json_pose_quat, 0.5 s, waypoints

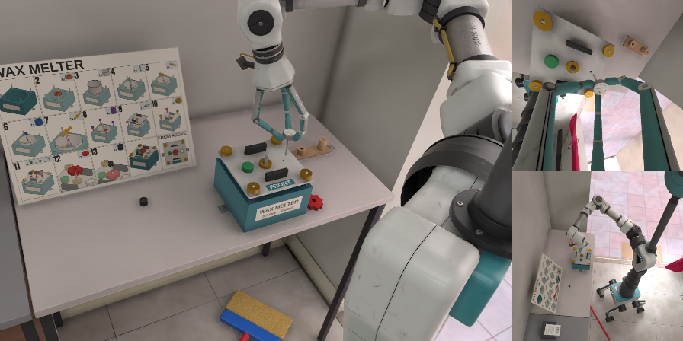R 440 -315 190, -19 -30 -93, -42 -83 35, 26, tips 0 -15 198, 20 11 199, -17 11 199. Base. Camera 0 390 753, 45 -63 -64, -74 -66 13
{"arm": {"position": [0.440, -0.315, 0.190], "rotation": [0.171, 0.956, -0.232, -0.060], "gripper": 0.026, "thumb": [0.000, -0.015, 0.198], "index": [0.020, 0.011, 0.199], "middle": [-0.017, 0.011, 0.199]}, "base": [0.000, 0.000, 0.000]}

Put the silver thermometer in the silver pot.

{"arm": {"position": [0.440, -0.313, 0.180], "rotation": [0.159, 0.958, -0.233, -0.056], "gripper": 0.011, "thumb": [0.000, -0.005, 0.195], "index": [0.000, 0.003, 0.192], "middle": [0.004, 0.002, 0.192]}}
